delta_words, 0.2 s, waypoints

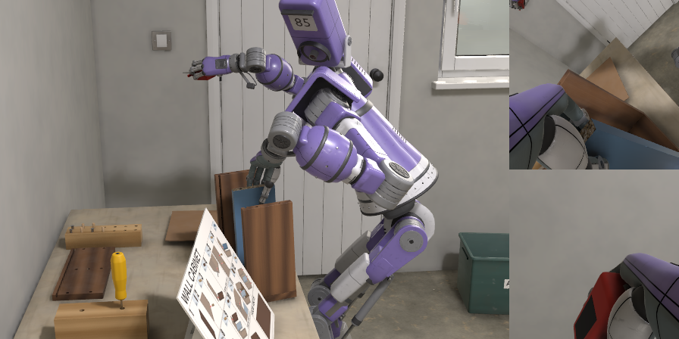R -191 400 2433, -54 34 77, -84 -16 -52, 33, tips -2 22 121, 24 65 124, 6 74 126, -14 67 122. L 12 574 1633, -24 97 -5, 20 0 -98, 11, tips 15 -33 124, 21 -59 126, 5 -59 125, -12 -58 121. Base. Camera 791, 0 29 96, 100 1 0

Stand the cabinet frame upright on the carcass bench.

R right 1 up 1 close 15t510548479i496477490m499481493r502492498 L right 11 away 2 tipnear 1 tipleft 2 close 11t499477490i499516494m500506498r499502499
